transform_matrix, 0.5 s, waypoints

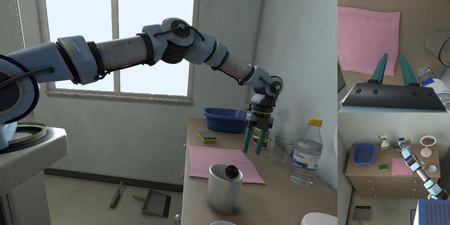R 516 -724 61, -1 7 -100, 4 -100 -7, 36. Camera -90 -477 328, 97 12 -23, 14 -99 4
matrix: 0.999 0.039 -0.008 0.516 0.040 -0.997 0.069 -0.724 -0.005 -0.069 -0.998 0.061; gripper: 0.036

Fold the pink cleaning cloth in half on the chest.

matrix: 0.999 0.040 -0.004 0.516 0.040 -0.997 0.066 -0.724 -0.001 -0.066 -0.998 0.015
